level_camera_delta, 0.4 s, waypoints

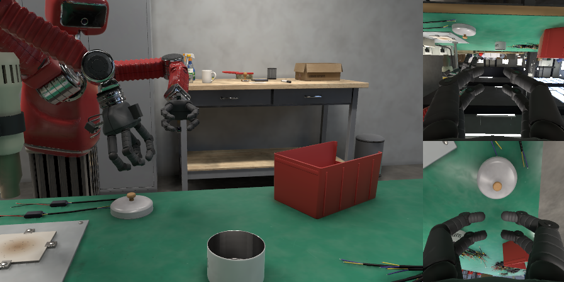R -164 249 786, 36 93 -8, 22 0 98, 24, tips 18 -20 130, 18 20 131, -18 20 131, -18 -20 130. L -91 197 1049, 13 21 -97, 99 0 14, 34, tips 18 25 147, 18 -25 147, -18 -25 147, -18 25 147. Camera 366, 0 23 97, 100 0 0

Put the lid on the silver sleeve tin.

R491522513500495501501t500500500i500500500m500500500r500500500 L501501500500500500499t500500500i500500500m500500500r500501501
